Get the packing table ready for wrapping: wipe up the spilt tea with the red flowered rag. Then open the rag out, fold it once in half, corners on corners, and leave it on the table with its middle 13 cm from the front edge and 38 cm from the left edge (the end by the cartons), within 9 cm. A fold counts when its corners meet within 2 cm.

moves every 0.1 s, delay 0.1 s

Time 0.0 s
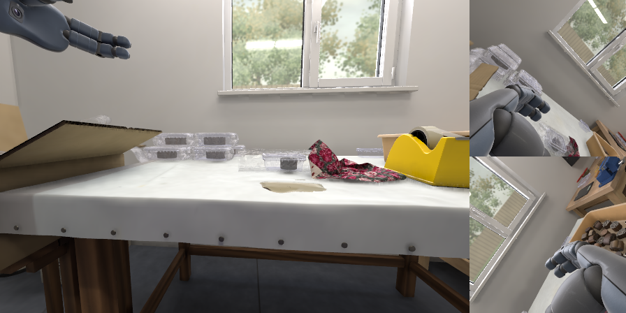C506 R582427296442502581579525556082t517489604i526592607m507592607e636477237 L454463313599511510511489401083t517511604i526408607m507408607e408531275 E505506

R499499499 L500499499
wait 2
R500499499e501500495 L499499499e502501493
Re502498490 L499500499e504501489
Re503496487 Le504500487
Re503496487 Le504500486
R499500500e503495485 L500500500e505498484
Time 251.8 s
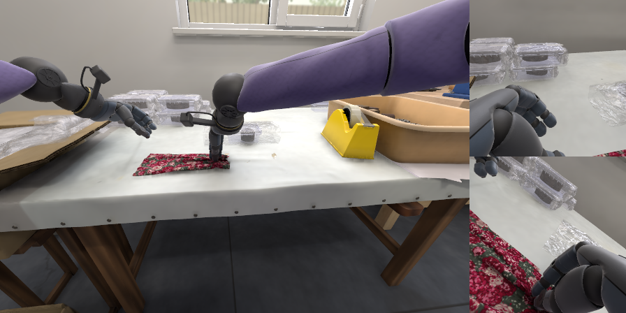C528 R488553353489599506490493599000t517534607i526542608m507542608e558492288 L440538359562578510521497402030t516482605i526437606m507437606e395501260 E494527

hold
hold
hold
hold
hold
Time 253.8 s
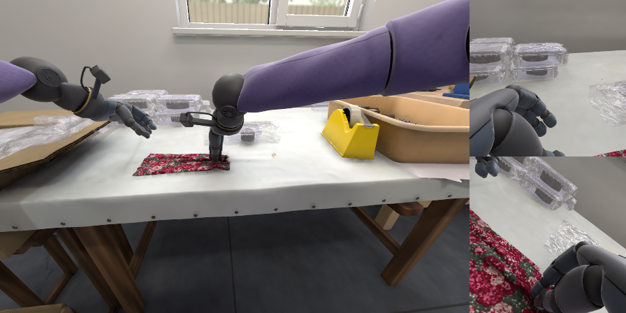C528 R488554353489599506490493599000t517535607i526542608m507542608e558492288 L440538359562578510521497402030t516482605i526437606m507437606e395501260 E494527

hold
hold
hold
hold
hold
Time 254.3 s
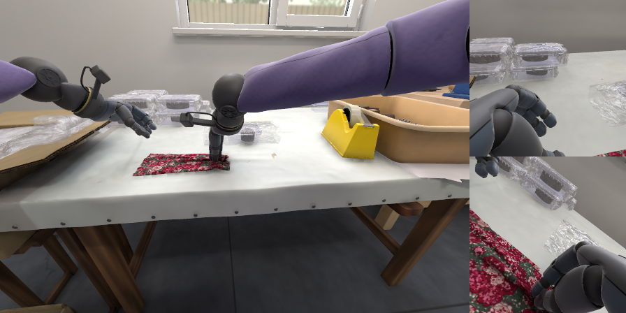C528 R488554353489599506490493599000t517535607i526542607m507542608e558492288 L440538359562578510521497402030t516482605i526437606m507437606e395501260 E494527

hold
hold
hold
hold
hold
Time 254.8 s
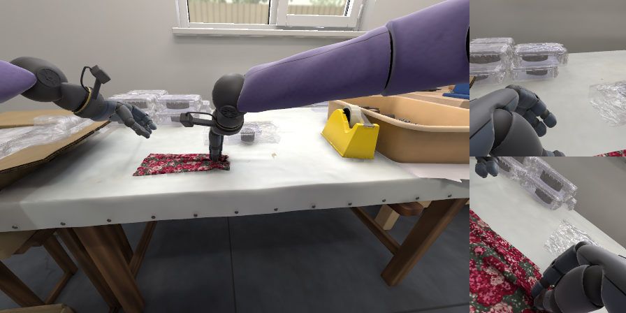C528 R488554353489599506490493599000t517534607i526542607m507542607e558492288 L440538359562578510521497402030t516482605i526437606m507437606e395501260 E494527

hold
hold
hold
hold
hold
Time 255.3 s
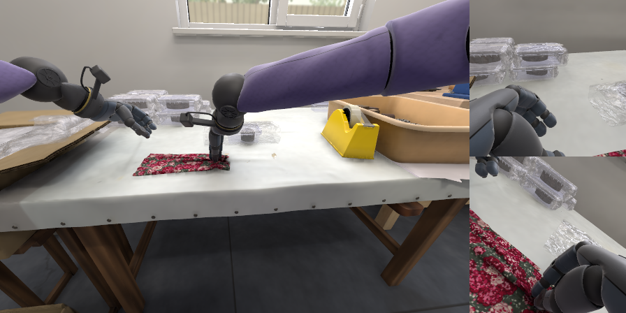C528 R488554353489599506490493599000t517534607i526542607m507542607e558492288 L440538359562578510521497402030t516482605i526437606m507437606e395501260 E494527

hold
hold
hold
hold
hold
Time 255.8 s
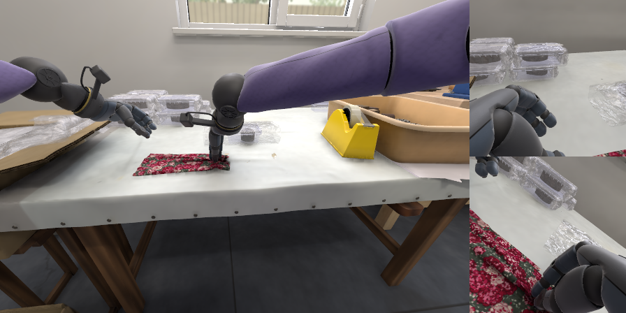C528 R488554353489599506490493599000t517534607i526542607m507542607e558492288 L440538359562578510521497402030t516482605i526437606m507437606e395501260 E494527

hold
R501500496
R502499494
R502499493
R502499493
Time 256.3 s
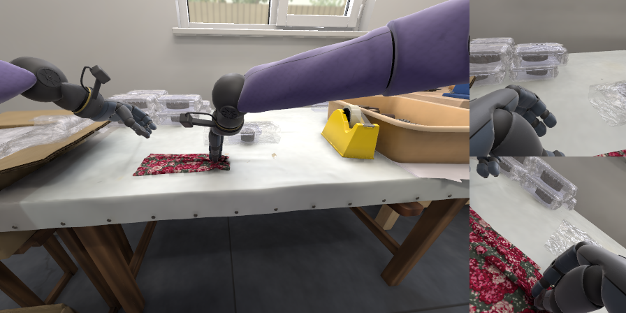C528 R488554352489599506490493599000t517535607i526542607m507542607e559492288 L440538359562578510521497402030t516482605i526437606m507437606e395501260 E494527

R501499493
R501499494
R501499496
hold
hold
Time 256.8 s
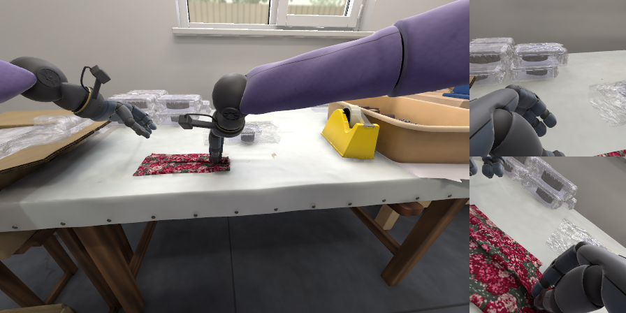C528 R489554350489599506490493599000t517534607i526542607m507542607e561492288 L440538359562578510521497402030t516482605i526437606m507437606e395501260 E494527

hold
hold
hold
hold
hold
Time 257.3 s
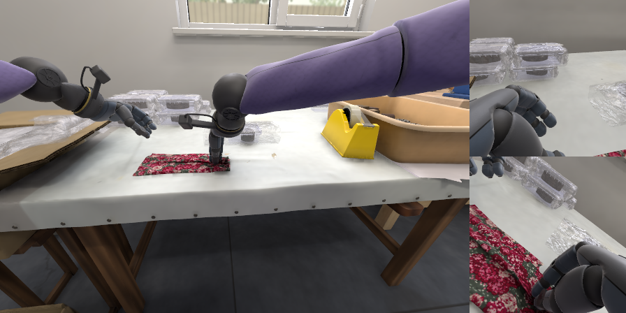C528 R489554350489599506490493599000t517534607i526542607m507542607e561492288 L440538359562578510521497402030t516482605i526437606m507437606e395501260 E494527

hold
hold
hold
hold
hold
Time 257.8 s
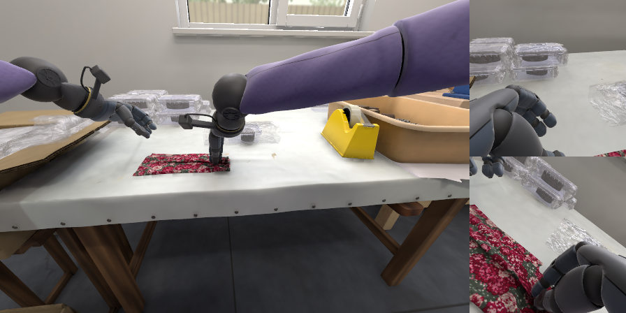C528 R489554350489599506490493599000t517534607i526542607m507542607e561492288 L440538359562578510521497402030t516482605i526437606m507437606e395501260 E494527

hold
hold
hold
hold
hold
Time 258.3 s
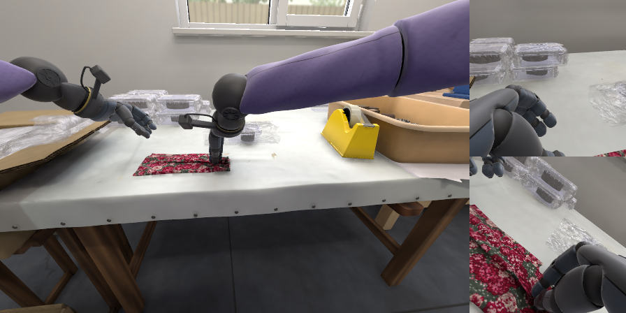C528 R489554350489599506490493599000t517534607i526542607m507542607e561492288 L440538359562578510521497402030t516482605i526437606m507437606e395501260 E494527

hold
hold
hold
hold
R501499500
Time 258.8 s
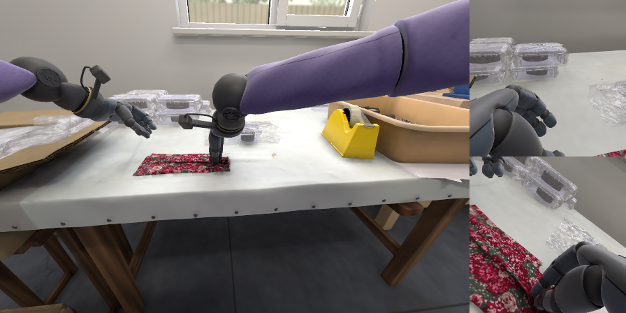C528 R489554350489599506490493599000t517534607i526542607m507542607e561492288 L440538359562578510521497402030t516482605i526437606m507437606e395501260 E494527

R501499501
R501499502
R501499502
R500499502
R500499502t504535481i500477484m500486492
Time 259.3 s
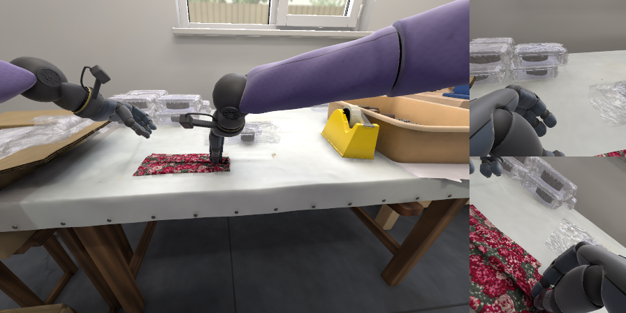C528 R489554351489599506490493599000t517534607i526542607m507542607e560492288 L440538359562578510521497402030t516482605i526437606m507437606e395501260 E494527

R501500501t503526487i500486489m500494495
R501500500t500505496i500502496m500509500
Rt499489499i500514499m500513499
Rt500486500i500515500
Rt500486500i500513500m500513500
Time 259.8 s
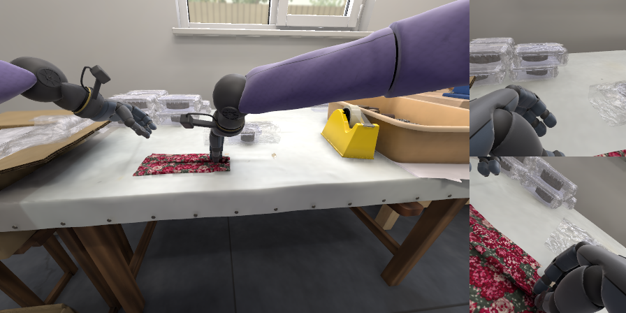C528 R489554352489599506490493599003t517531605i526550606m507550606e559493288 L440538359562578510521497402030t516482605i526437606m507437606e395501260 E494527

Ri500506500m500510500
Rt500493500i500502500m500503500
Rm500499500
Rt500499500i500499500m500501500
Rt500506500i500498500m500499500
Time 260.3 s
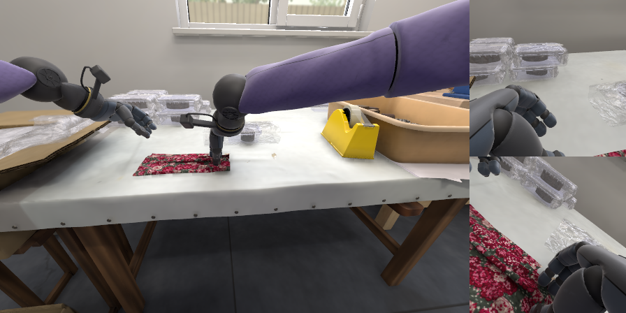C528 R489554352489599506490493599023t517520605i526559606m507559606e559493288 L440538359562578510521497402030t516482605i526437606m507437606e395501260 E494527

Rt500512498i500494498m500498499
Rt501517496i500490497m500495499
hold
Rt500505499i500495499m500499500
Rt500499501i500499500
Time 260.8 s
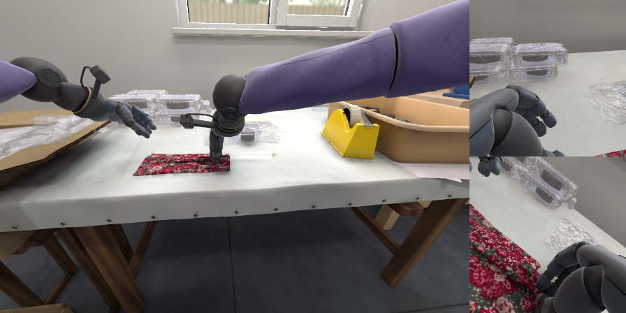C528 R489554352489599506490493599000t518536602i526552605m507552605e559493288 L440538359562578510521497402030t516482605i526437606m507437606e395501260 E494527

Rt499496502m500502501
Rt499495502i500501501
Rm500502501
Rt500497501i500501501
Rt500497501
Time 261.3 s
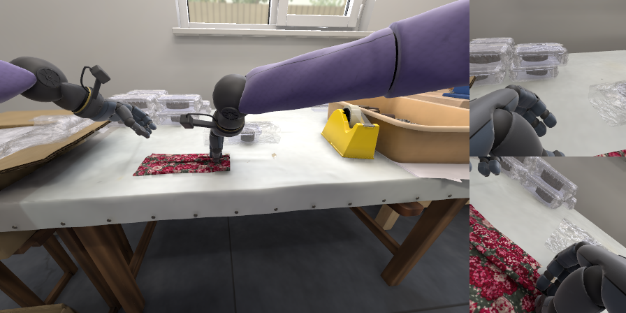C528 R489554352489599506490493599006t517532604i526554606m507554606e559493288 L440538359562578510521497402030t516482605i526437606m507437606e395501260 E494527

hold
hold
Rt500498500i500501500
R501497499t500496501i500503501m500503501
R501495499t500493501i500504501m500504501
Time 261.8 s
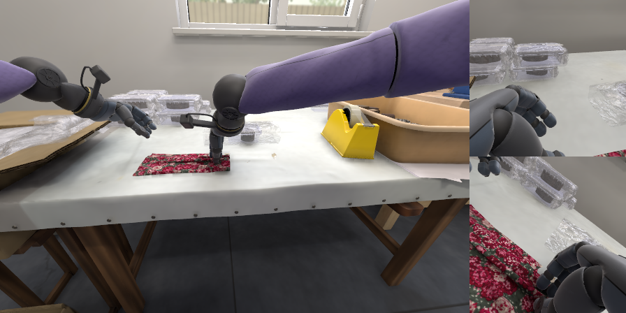C528 R489554352489599506490493599010t517529605i526554606m507554606e559493288 L440538359562578510521497402030t516482605i526437606m507437606e395501260 E494527

R501493499t500492500i500505500m500505500
R501488499t500494500
R501481498t500495500i500504500m500504500
R505475496503497502500t500494500i500505500m500505500e513487503
R509471495506494503500i500505500m500505500e523485503
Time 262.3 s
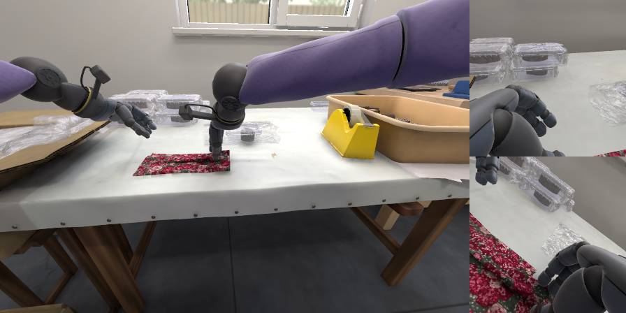C528 R488548351489599506490492599025t517520605i526561606m507561606e563488289 L440538359562578510521497402030t516482605i526437606m507437606e395501260 E494527

R511473495506494503500t500493500i500506500m500506500
R509478495506495503500
R506487496504497502500i500503500m500503500
hold
hold
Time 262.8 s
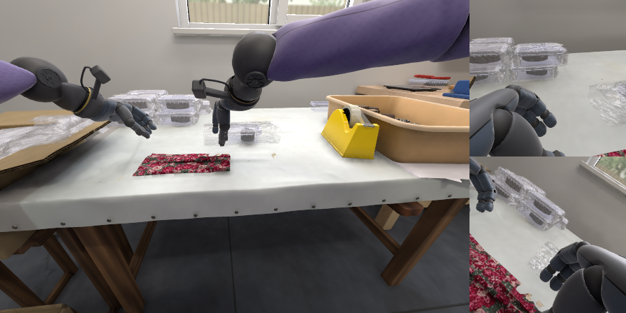C528 R492537350484598515482482597039t516513605i526567606m507567606e572485289 L440538359562578510521497402030t516482605i526437606m507437606e395501260 E494527

hold
hold
hold
R501504503496501498500
R501510507492502496500
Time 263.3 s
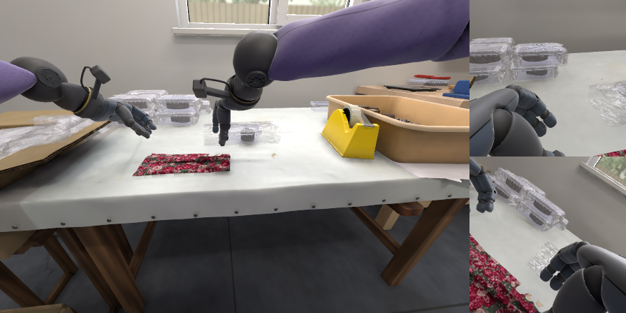C528 R492538350484598514482483597040t516512605i526568606m507568606e571485289 L440538359562578510521497402030t516482605i526437606m507437606e395501260 E494527

R501514510488504494500
R502517511486505492500
R501518510487504492500
R501517508489503494500
R502513501493502497500
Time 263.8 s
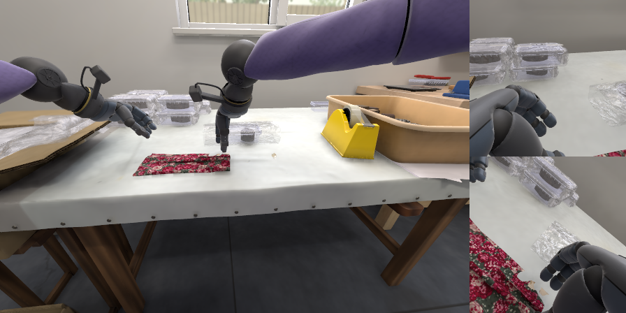C528 R493547355496600492488508599040t516512605i526568606m507568606e555487289 L440538359562578510521497402030t516482605i526437606m507437606e395501260 E494527

R502508495
R502505492
R501504491
R501502491
R501501492
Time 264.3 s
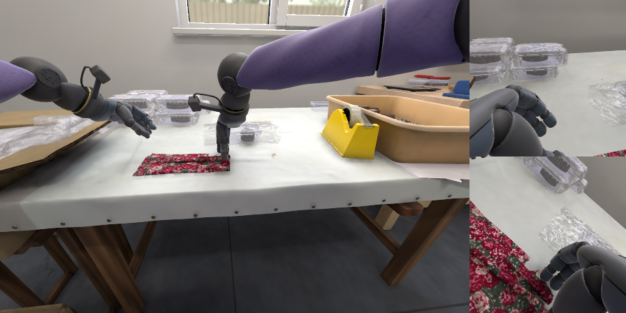C528 R493551353497599488490512599040t516512605i526568606m507568606e556489289 L440538359562578510521497402030t516482605i526437606m507437606e395501260 E494527

R502501492
R501501492e500499501
R501501494
R501501497
R501501498
